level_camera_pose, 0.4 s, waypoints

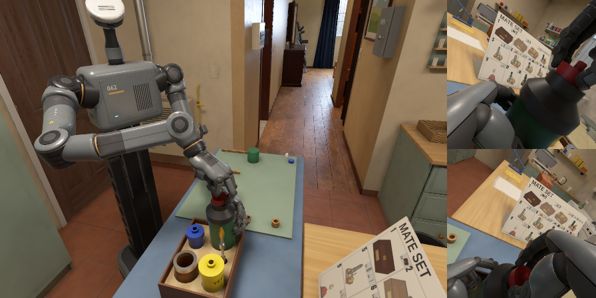R -27 431 554, 1 100 0, 82 0 -57, 31, tips 17 27 123, 26 72 124, 6 77 124, -14 43 57. L -24 548 554, -44 34 -83, -89 -1 46, 70, tips 16 -6 124, 28 -92 125, 6 -93 124, -14 -43 56. Base. Camera 663, -2 46 89, 100 4 0
R493608389501600500582500443031t500500500i500500500m500500500r500500500 L494637389456534417411499546070t500500500i500500500m500500500r500500500 B500500500

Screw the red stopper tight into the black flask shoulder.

R494608388500600500550500414016t504536485i499485496m500478493 L495637389457534417411499546055t501460493i501521500m499522497
